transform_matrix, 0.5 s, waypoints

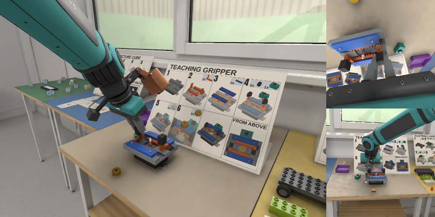R 575 3 93, 40 -21 -89, 46 89 0, 16. Camera 78 -177 351, 92 19 -35, 20 -98 -1
matrix: -0.791 0.463 0.401 0.575 0.414 0.887 -0.207 0.003 -0.451 0.002 -0.892 0.093; gripper: 0.016

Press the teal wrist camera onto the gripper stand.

matrix: -0.791 0.463 0.400 0.575 0.414 0.887 -0.207 0.003 -0.451 0.001 -0.893 0.091; gripper: 0.029
